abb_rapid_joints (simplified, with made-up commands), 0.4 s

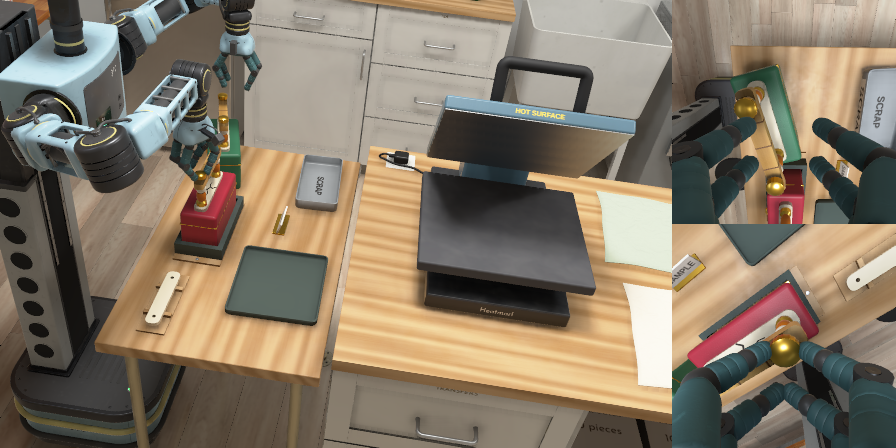R joints 110 39 -91 124 -71 90 29, 343 -84 211, 0 1 -100, -56 -83 0, 18, tips 19 -16 131, 19 18 131, -19 6 127, -19 -6 127. L joints 112 74 -85 126 -70 106 55, 353 270 254, 0 0 -100, 100 0 0, 44, tips 19 30 131, 19 -30 131, -19 -30 131, -19 30 131. Torso joints 652. Base. Camera 736 -1334 1090, -4 79 -61, 99 12 9
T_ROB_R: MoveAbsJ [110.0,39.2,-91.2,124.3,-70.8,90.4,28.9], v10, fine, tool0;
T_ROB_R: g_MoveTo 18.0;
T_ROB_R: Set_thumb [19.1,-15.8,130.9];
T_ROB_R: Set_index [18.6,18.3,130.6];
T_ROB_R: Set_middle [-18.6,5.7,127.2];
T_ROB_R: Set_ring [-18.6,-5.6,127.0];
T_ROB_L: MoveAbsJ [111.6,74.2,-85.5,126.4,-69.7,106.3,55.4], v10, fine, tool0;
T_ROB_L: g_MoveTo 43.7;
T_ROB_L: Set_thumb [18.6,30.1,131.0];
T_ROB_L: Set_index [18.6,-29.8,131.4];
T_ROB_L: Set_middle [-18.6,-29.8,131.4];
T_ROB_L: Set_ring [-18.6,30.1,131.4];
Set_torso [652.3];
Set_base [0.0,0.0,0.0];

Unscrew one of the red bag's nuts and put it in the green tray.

T_ROB_R: MoveAbsJ [104.3,43.4,-85.5,126.4,-73.2,95.2,-33.8], v60, fine, tool0;
T_ROB_R: g_MoveTo 3.0;
T_ROB_R: Set_thumb [18.9,0.7,124.1];
T_ROB_R: Set_index [18.6,-4.5,120.6];
T_ROB_R: Set_middle [-18.6,-5.7,121.4];
T_ROB_R: Set_ring [-18.6,5.7,121.2];
T_ROB_L: MoveAbsJ [111.5,74.1,-85.5,126.5,-69.7,106.3,55.5], v10, fine, tool0;
T_ROB_L: g_MoveTo 43.8;
T_ROB_L: Set_thumb [18.6,30.5,131.5];
T_ROB_L: Set_index [18.6,-29.7,131.4];
T_ROB_L: Set_middle [-18.6,-29.7,131.4];
T_ROB_L: Set_ring [-18.6,31.0,131.5];
Set_base [-0.1,0.0,0.0];
